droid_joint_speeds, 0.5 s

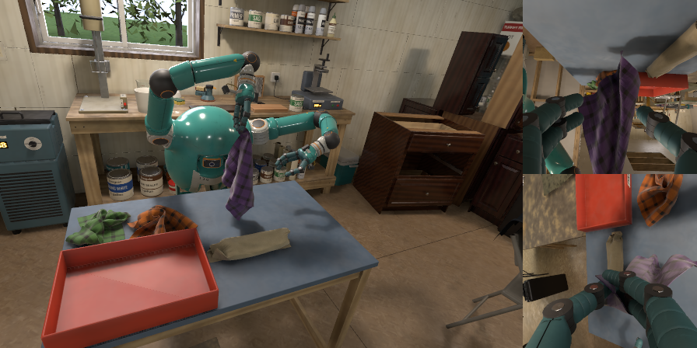R joints 168 39 -81 83 104 -114 -102, 462 -6 374, 49 -25 -83, -86 -3 -50, 0, tips 0 -4 146, 12 0 145, -12 6 148. L joints 104 107 -67 113 -17 60 15, 448 197 188, 2 -88 -47, 100 2 0, 59, tips 0 39 145, 12 -37 147, -12 -37 146. Torso joints 323. Base. Camera 1330 -352 689, -79 40 -46, 40 91 11

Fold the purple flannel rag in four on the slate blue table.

[0.00, 0.00, 0.00, -0.01, 0.00, 0.01, 0.03, 1.00, 0.000, 0.000, 0.000, 0.000, 0.000, 0.000, 0.000, 0.000, 0.000, 0.00, 0.01, 0.00, 0.00, 0.01, 0.01, -0.01, 0.52, 0.000, 0.000, 0.000, 0.000, 0.000, 0.000, 0.000, 0.000, 0.000, 0.000, 0.000, 0.000, 0.000]
